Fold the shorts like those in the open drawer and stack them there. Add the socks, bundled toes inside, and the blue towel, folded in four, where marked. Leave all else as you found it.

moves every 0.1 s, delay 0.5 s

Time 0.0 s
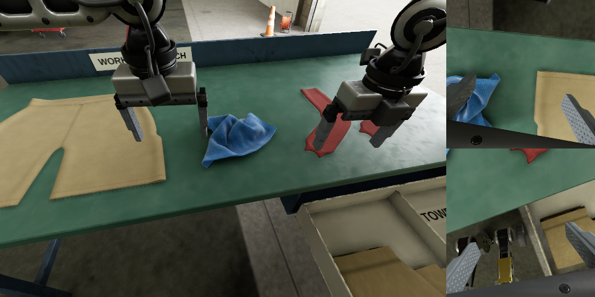C548 R560572321500600500600500509110e609494273 L474565318500600500400500491110e408509289 E496547

hold
E491502
E467509
E434518
E401526
E379532
E371534
E378532
E401526
E435517
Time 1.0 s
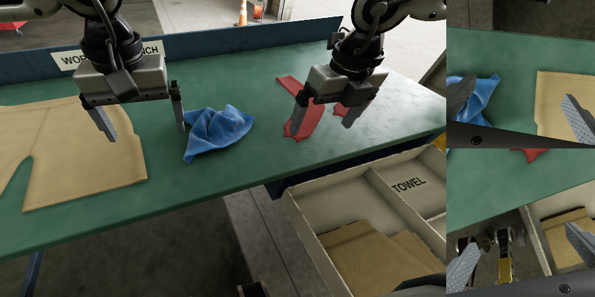C550 R544572330500600500597500526110e600493292 L460564312500600500403500474110e399508273 E486549

hold
hold
hold
hold
hold
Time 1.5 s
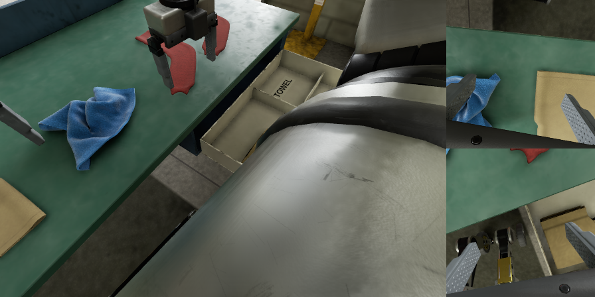C560 R476569339500600500562500578110e544490342 L419561275500600500438500422110e394505207 E450559

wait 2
E509499
E529496
E558493
E589489
E617485
E639482
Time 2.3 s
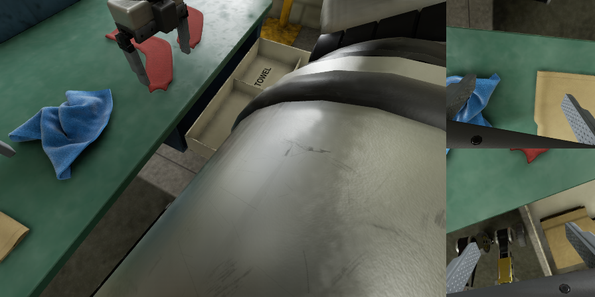C561 R468568337500600500556500583110e536490345 L416561269500600500444500417110e396505199 E446560

E653480
E659479
E655480
E644481
E624484
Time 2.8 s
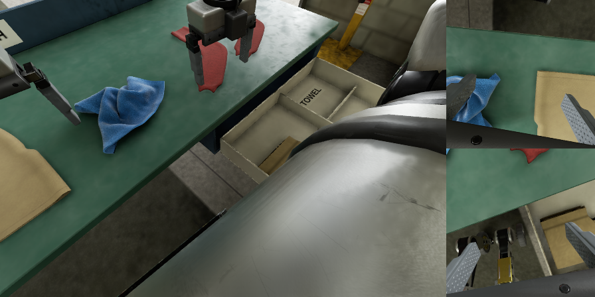C558 R505569341500600500581500559110e571490326 L433562294500600500419500441110e391506235 E465558

E598487
E566491
hold
hold
hold
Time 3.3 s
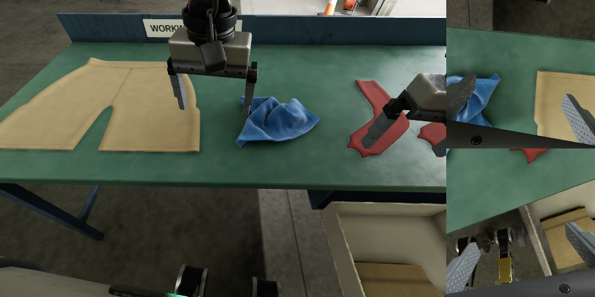C552 R584571300500600500598500479110e617492240 L501563322500600500402500521110e429508315 E513551

hold
hold
hold
hold
B500500498
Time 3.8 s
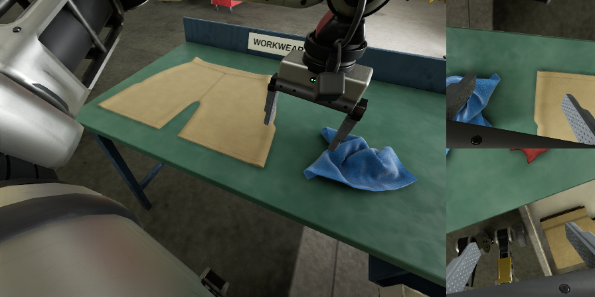C549 R603572265500600500584500446110e613493198 L533564316500600500416500554110e463509334 E534549

B499500492
B497500483
B495500474
R500500499 B493500465
B492500456
R500500499 L501500499 B490501448
B489501441
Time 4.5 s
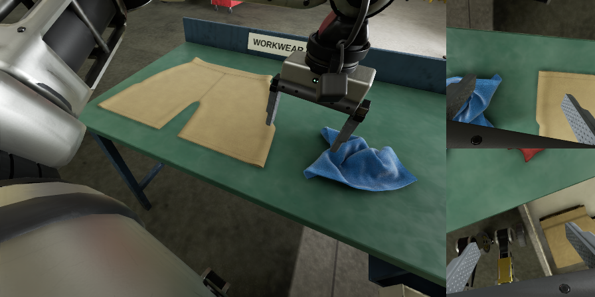C549 R603572265500600500584500445110e613493197 L534564315500600500416500555110e464509334 E534549

R500500499 B488501435
B488501430
B487501427
B486501424
B486501421
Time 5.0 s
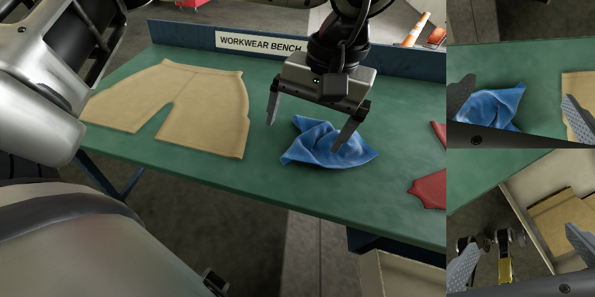C549 R603572264500600500584500445110e614493200 L534564315500600500416500555110e462509334 E534549

B486501420
B486501421
L500500500 B486501423
B486501426
B487501430
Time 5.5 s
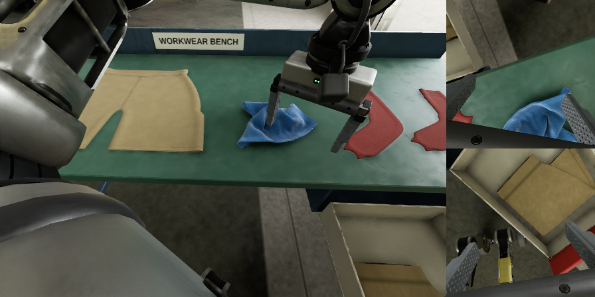C549 R603572264500600500584500445110e613493197 L534564315500600500416500555110e464509334 E534549

B488500434
B489500440
B490501447
B492501454
L499500501 B494500462
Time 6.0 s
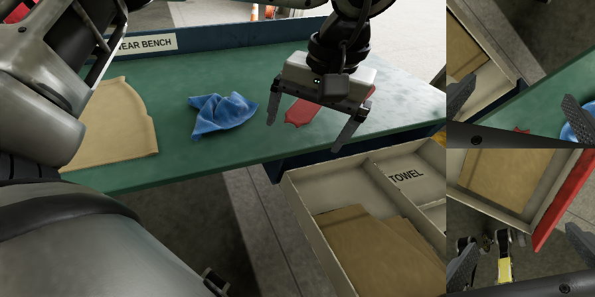C549 R603572264500600500584500445110e614493200 L534564315500600500416500555110e462509334 E534549

R500500501 B495500471
B496500481
B498500490
R500500501 L499500501
hold
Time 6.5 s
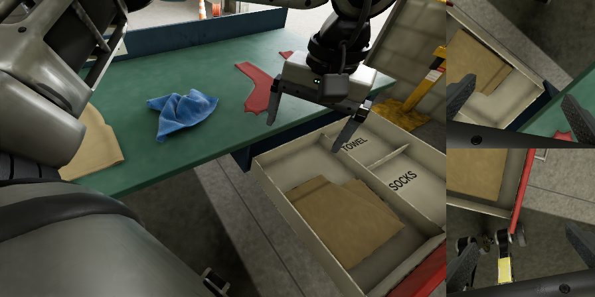C549 R603572264500600500584500445110e613493199 L534564315500600500416500555110e463509334 E534549

hold
hold
hold
E498501
E481505
